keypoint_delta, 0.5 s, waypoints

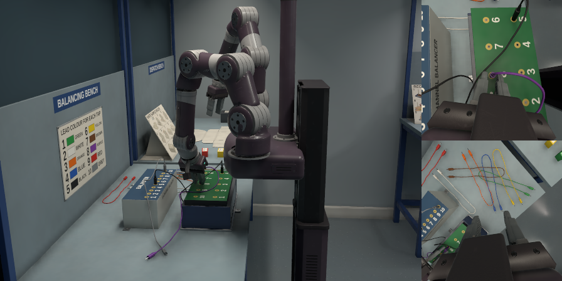R 8 366 2001, -19 97 16, 67 1 74, 50. L -55 563 1643, 20 83 52, 93 1 -37, 19. Base. Camera 696, 0 24 97, 100 2 0

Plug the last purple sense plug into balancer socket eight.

R500500500500500499500500499 L494380429441499529438485512 B500500500
